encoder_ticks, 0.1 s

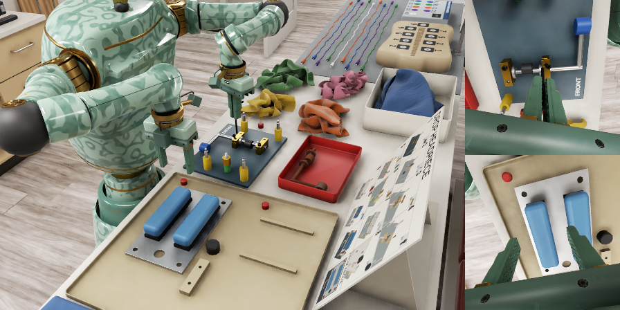R joints 123 59 -106 137 -112 100 -45, 372 -223 141, 0 1 -100, 100 0 0, 64. L joints 102 26 -86 122 -126 115 127, 387 63 128, -1 1 -100, -93 36 1, 4. Torso joints 241. Base. Camera 881 -894 737, -39 72 -57, 90 44 -6
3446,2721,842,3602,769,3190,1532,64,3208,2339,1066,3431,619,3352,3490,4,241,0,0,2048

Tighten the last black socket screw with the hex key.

3446,2720,842,3602,768,3190,1532,64,3182,2334,1082,3442,586,3381,3661,0,241,0,0,2048
